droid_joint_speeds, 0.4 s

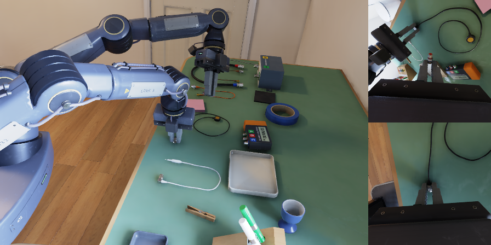R joints -35 72 8 51 -15 60 143, 532 214 14, 4 25 -97, 99 -15 0, 11. L joints 23 62 35 22 -13 105 -54, 630 300 133, -4 -62 -78, 73 52 -45, 8. Torso joints 476. Camera 569 -554 586, -1 83 -56, 100 4 4

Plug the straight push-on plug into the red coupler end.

[-0.04, -0.13, -0.01, 0.14, -0.06, -0.13, -0.08, 1.00, 0.00, 0.00, 0.00, 0.01, 0.00, 0.00, 0.00, 1.00, 0.000]
